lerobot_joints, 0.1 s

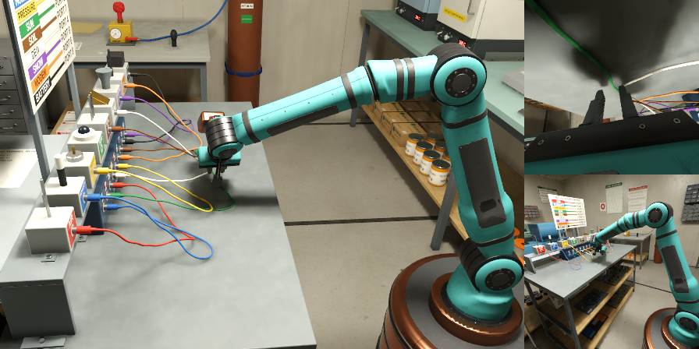R joints 6 19 95 -44 63 96, 836 -222 830, 9 -63 -77, 99 14 0, 26. Base. Camera 842 980 1521, -10 -86 -51, -99 9 4
{"j1.pos": 6.1, "j2.pos": 19.0, "j3.pos": 94.9, "j4.pos": -44.2, "j5.pos": 62.9, "j6.pos": 96.0, "grip.pos": 24, "forward.pos": 0.0, "left.pos": 0.0, "turn_left.pos": 0.0}

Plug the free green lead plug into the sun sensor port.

{"j1.pos": 6.1, "j2.pos": 19.6, "j3.pos": 95.4, "j4.pos": -44.6, "j5.pos": 62.0, "j6.pos": 96.9, "grip.pos": 24, "forward.pos": 0.2, "left.pos": 0.0, "turn_left.pos": 0.0}
